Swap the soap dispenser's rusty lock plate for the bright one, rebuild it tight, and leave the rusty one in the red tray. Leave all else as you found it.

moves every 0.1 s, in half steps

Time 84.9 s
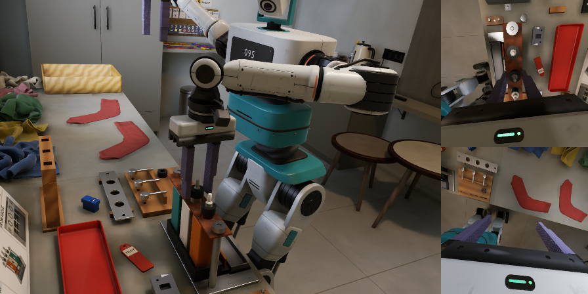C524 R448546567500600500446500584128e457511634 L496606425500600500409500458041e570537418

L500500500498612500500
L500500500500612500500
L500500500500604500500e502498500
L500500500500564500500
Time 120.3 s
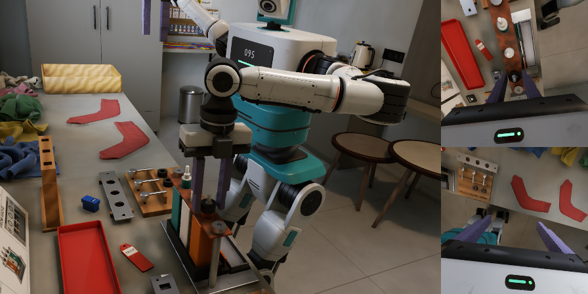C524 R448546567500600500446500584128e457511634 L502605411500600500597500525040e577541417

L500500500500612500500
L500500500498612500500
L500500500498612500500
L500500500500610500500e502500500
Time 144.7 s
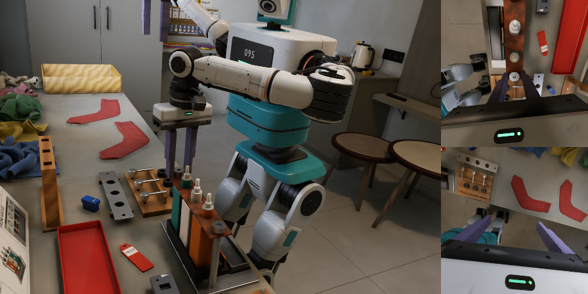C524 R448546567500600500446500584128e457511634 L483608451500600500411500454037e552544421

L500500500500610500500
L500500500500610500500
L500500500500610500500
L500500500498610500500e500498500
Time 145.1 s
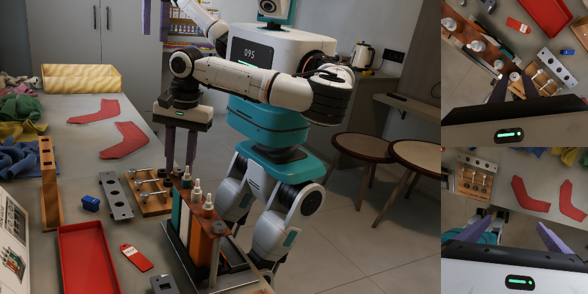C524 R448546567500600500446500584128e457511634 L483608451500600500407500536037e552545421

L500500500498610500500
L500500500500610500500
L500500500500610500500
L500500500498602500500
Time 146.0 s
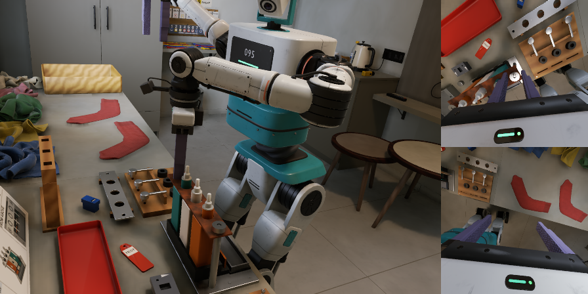C524 R448546567500600500446500584128e457511634 L483608451500600500492500600037e552546421

hold
hold
hold
hold
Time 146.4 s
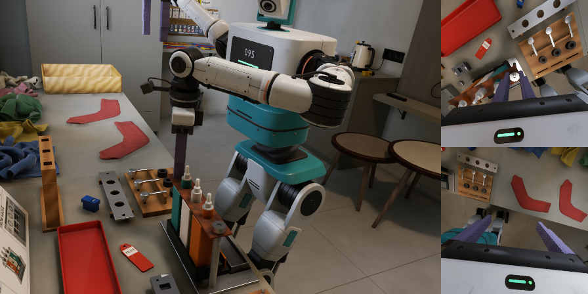C524 R448546567500600500446500584128e457511634 L483608451500600500492500600025e552546421

hold
L500500500500474500500
L500500500500430500500e498492502
L500500500502400500500
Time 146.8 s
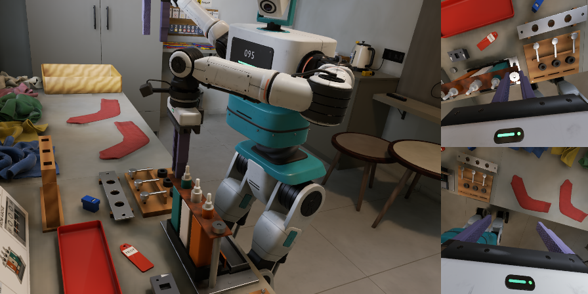C524 R448546567500600500446500584128e457511634 L483608451500600500458500591025e552545421

L500500500502392500500
L500500500502390500500
L500500500502390500500
L500500500502390500500e500496500
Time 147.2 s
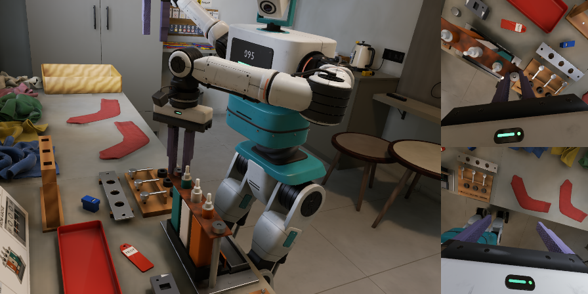C524 R448546567500600500446500584128e457511634 L483608451501600500404501530025e552545421

L500500500502390500500
L500500500502390502500
L500500500502390502500
L500500500502390502500e502490500
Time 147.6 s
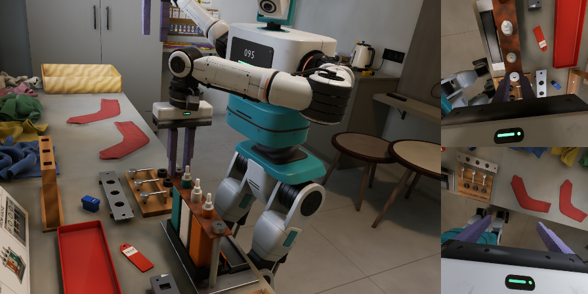C524 R448546567500600500446500584128e457511634 L483608451501600500414500448025e552545421

L500500500500390502500
L500500500500390500500
L500500500500390502500
L500500500500390502500
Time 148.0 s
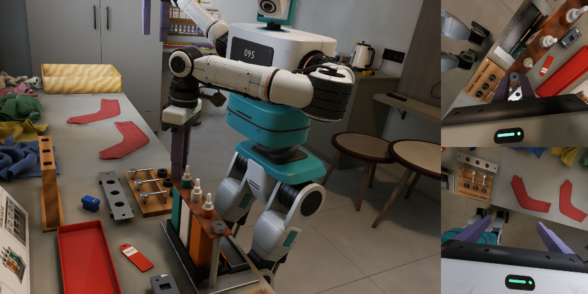C524 R448546567500600500446500584128e457511634 L483608451500600500482500402025e552543421

L500500500500390500500
L500500500500390500500
L500500500500390502500e502490500
L500500500500388500500
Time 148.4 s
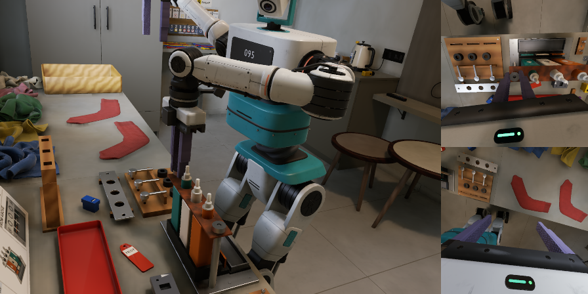C524 R448546567500600500446500584128e457511634 L483608451500600500553500415025e552542421

L500500500502388500500
L500500500500390502500
L500500500500390500500
L500500500502390500500
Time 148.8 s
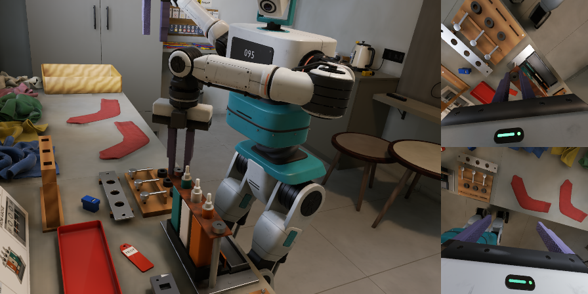C524 R448546567500600500446500584128e457511634 L483608451501600500600499494025e552542421

L500500500500390500500e502490500
L500500500500390500500
L500500500500390502500
L500500500500416500500
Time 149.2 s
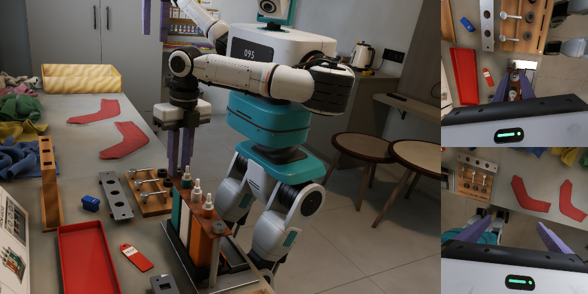C524 R448546567500600500446500584128e457511634 L483608451501600500578500563025e552540421

L500500500500460500500
hold
hold
L500500500500500502512
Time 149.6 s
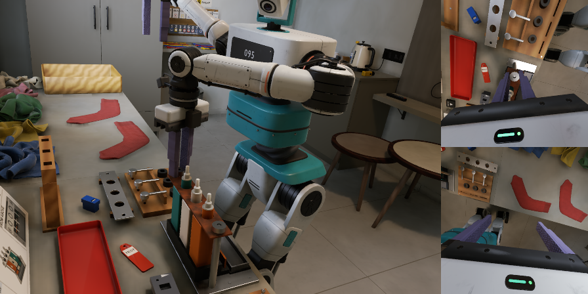C524 R448546567500600500446500584128e457511634 L483608451501600500565500576025e552540421

hold
L500500500500500500500
hold
hold
hold
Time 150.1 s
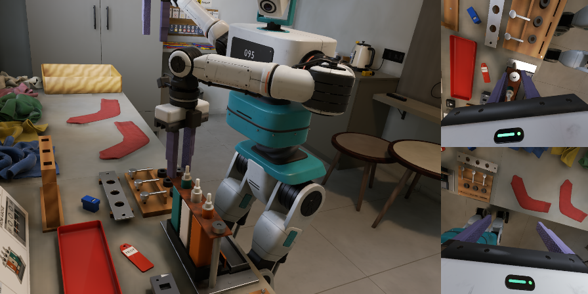C524 R448546567500600500446500584128e457511634 L483608451500600500565500576037e552540421

L500500500500508500500
L500500500500548500500
L500500500500590500500
L500500500500608500500
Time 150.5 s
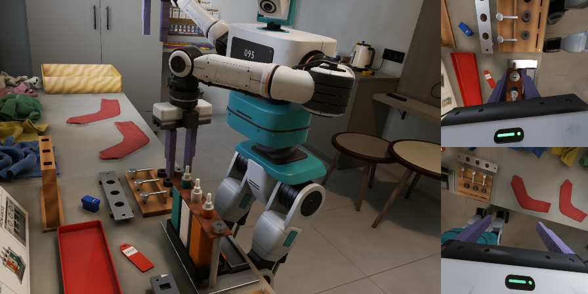C524 R448546567500600500446500584128e457511634 L483608451500600500588500548037e552541421

L500500500500610500500e500500500
L500500500500612500500
L500500500500612500500
L500500500500612500500
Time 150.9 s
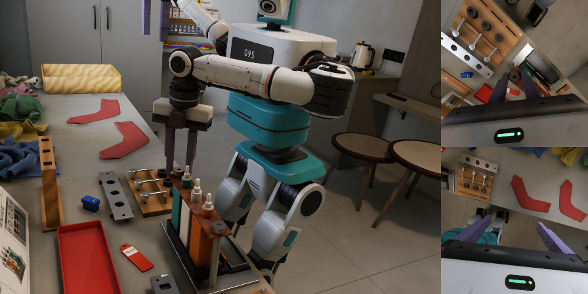C524 R448546567500600500446500584128e457511634 L483608451501600500597499475037e552542421

L500500500500612502500
L500500500500610500500e500500500
L500500498498610500500
L498500500500612500500
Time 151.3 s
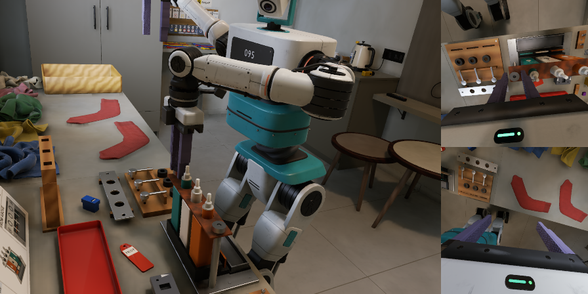C524 R448546567500600500446500584128e457511634 L483608451500600500536500407037e552543421

L500500500500612500500
L500500500500612500500
L500500500500612500500e500500500
L500500500500612500500
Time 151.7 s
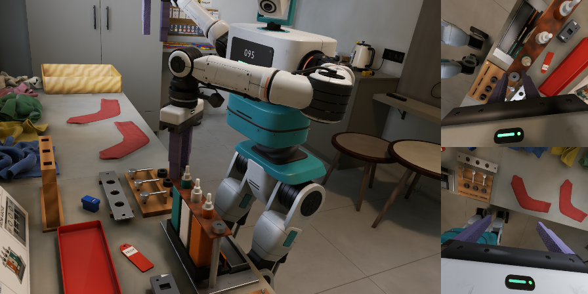C524 R448546567500600500446500584128e457511634 L483608451501600500452500412037e552544421

L500500500500610500500
L500500500500610500500
L500500500500612500500
L500500500500612500500e504498499
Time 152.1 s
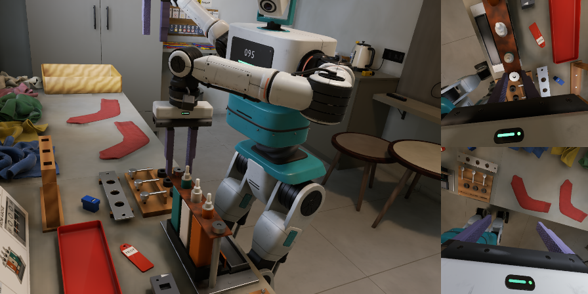C524 R448546567500600500446500584128e457511634 L483608451500600500402500478037e552545421

L500500500500612500500
L500500500498612500500
L500500500498604500500
L500500500500564500500
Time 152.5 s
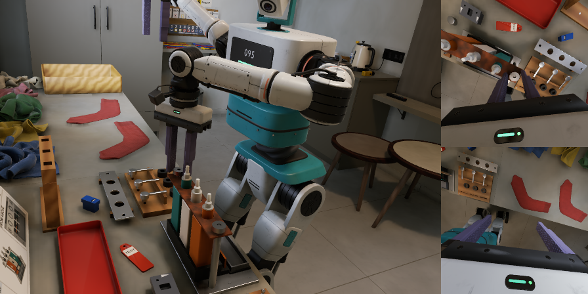C524 R448546567500600500446500584128e457511634 L483608451500600500414500550037e552545421

hold
L500500500500502500500
hold
L500500500500500500463
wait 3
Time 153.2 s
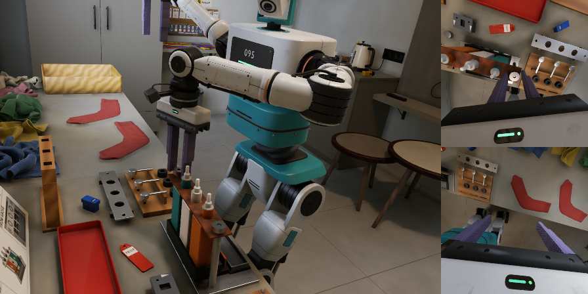C524 R448546567500600500446500584128e457511634 L483608451500600500424500565037e552545421

hold
hold
hold
hold
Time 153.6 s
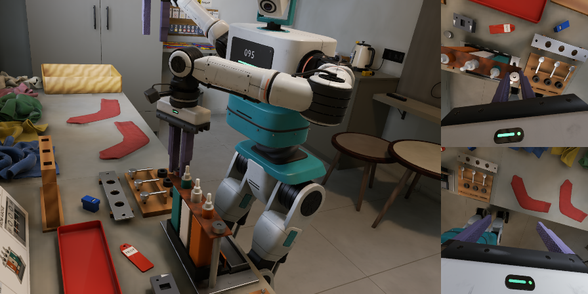C524 R448546567500600500446500584128e457511634 L483608451500600500424500565025e552545421

L500500500500492500500
L500500500500452500500
L500500500500410500500
L500500500500392500500e500494500
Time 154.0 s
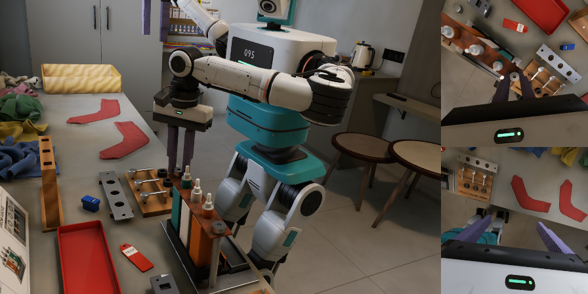C524 R448546567500600500446500584128e457511634 L483608451500600500403500524025e552545421

L500500500500388500500
L500500500500388500500
L500500500502388500500e502492500
L500500500502388500500
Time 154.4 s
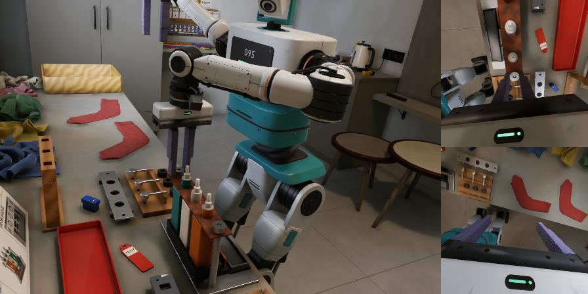C524 R448546567500600500446500584128e457511634 L483608451500600500418500442025e552544421

L500500500500388500500
L500500500500390500500
L500500500500390502500
L500500500500388502500
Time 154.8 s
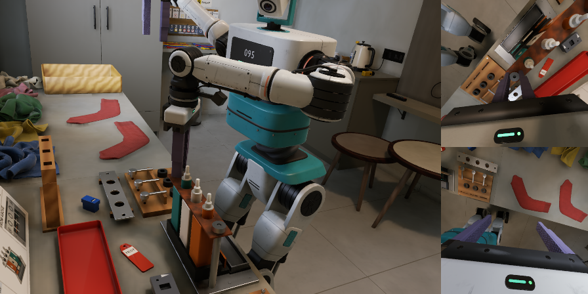C524 R448546567500600500446500584128e457511634 L483608451500600500479500402025e552543421

L500500500502388500500
L500500500500388500500e502488500
L500500500500388500500
L500500500500388500500
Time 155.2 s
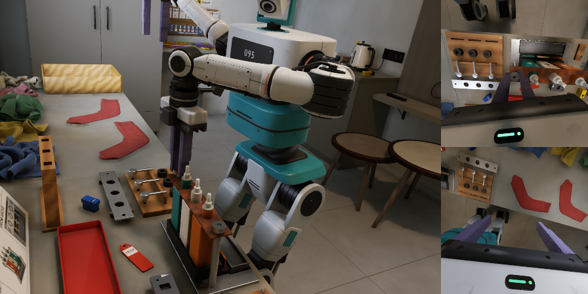C524 R448546567500600500446500584128e457511634 L483608451501600500568499427025e552542421

L500500500500388502500
L500500500500388502500
L500500500502388500500
L500500500502388500500
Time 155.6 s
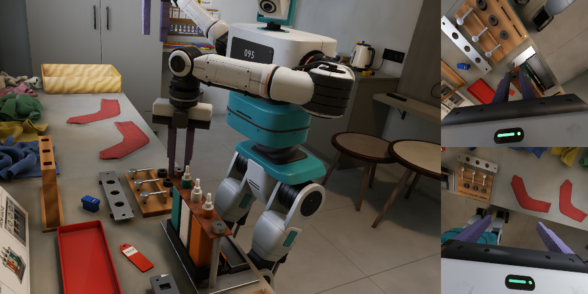C524 R448546567500600500446500584128e457511634 L483608451501600500600499504025e552542421

L500500500500388500500e502490500
L500500500500388500500
L500500500500396500500
L500500500500436502500
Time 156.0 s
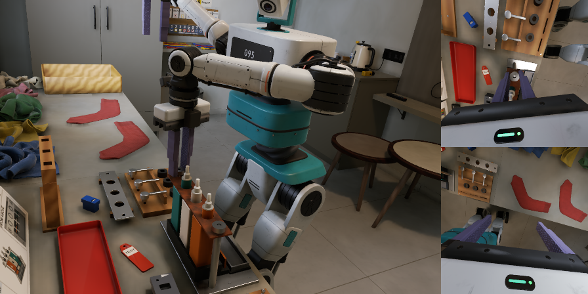C524 R448546567500600500446500584128e457511634 L483608451501600500568500574025e552540421

hold
L500500500500498500500
hold
hold
L500500500500500500512
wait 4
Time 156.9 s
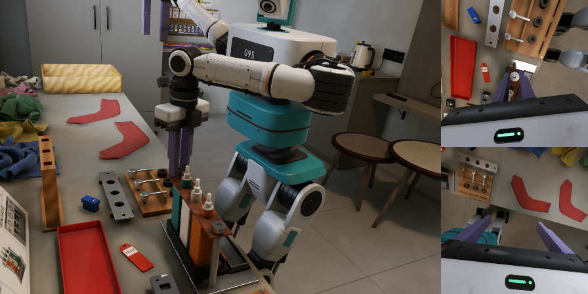C524 R448546567500600500446500584128e457511634 L483608451501600500565500576025e552540421

hold
hold
hold
L500500500500508500500
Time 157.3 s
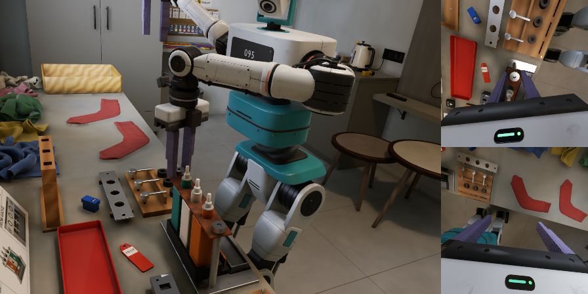C524 R448546567500600500446500584128e457511634 L483608451501600500565500576037e552540421

L500500500500546500500
L500500500500590500500
L500500500500608500500
L500500500500610500500
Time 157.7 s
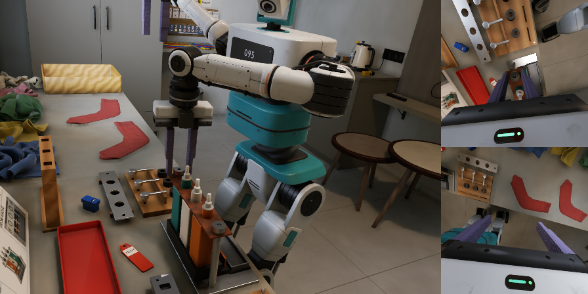C524 R448546567500600500446500584128e457511634 L483608451501600500598499519037e552541421

L500500500500612500500e500500500
L500500500500612500500
L500500500500612502500
L500500500500612502500
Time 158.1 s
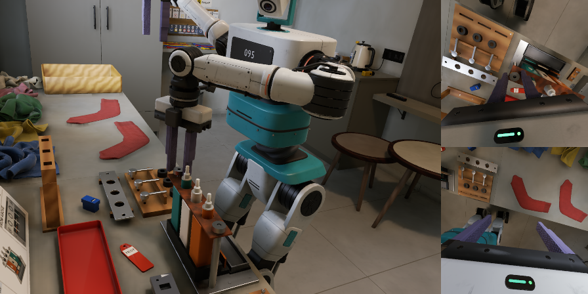C524 R448546567500600500446500584128e457511634 L483608451500600500578500438037e552542421

L500500500498610500500
L500500500498610500500e500498500
L500500500500612500500
L500500498500612500500
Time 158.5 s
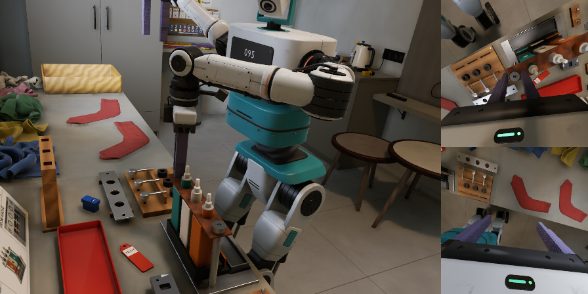C524 R448546567500600500446500584128e457511634 L483608451500600500504500400037e552543421

L500500498500612500500
L500500500500612500500
L500500500500610500500
L500500500498610500500e500500500
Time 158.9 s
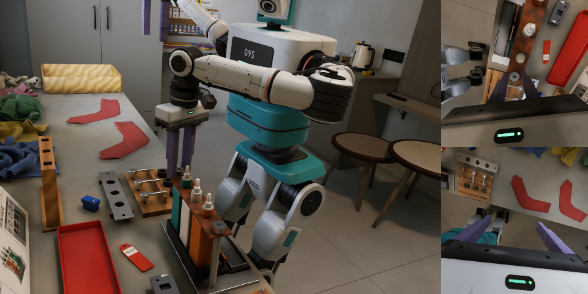C524 R448546567500600500446500584128e457511634 L483608451500600500428500431037e552544421

L500500500498612500500
L500500502500612500500
L500500500500612500500
L500500500500612500500
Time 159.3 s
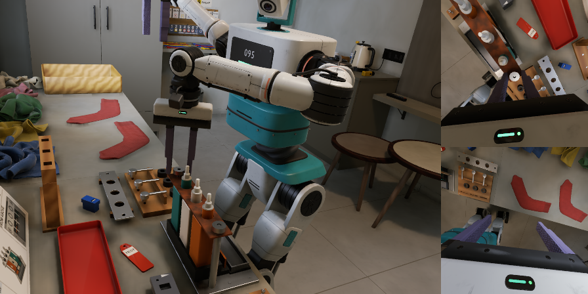C524 R448546567500600500446500584128e457511634 L483608451500600500401500510037e552545421

L500500500498612500500e500496500
L500500500498604500500
L500500500500564500500
hold
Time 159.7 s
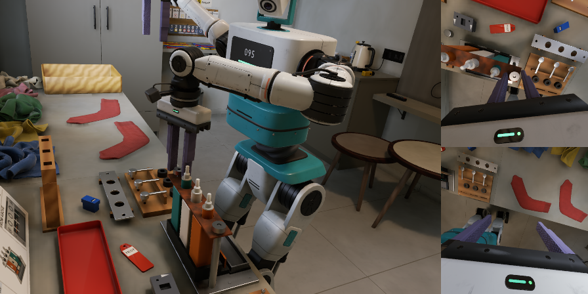C524 R448546567500600500446500584128e457510634 L483608451500600500424500565037e552545421

L500500498500502500500
L500500500
L500500500500500500463
hold
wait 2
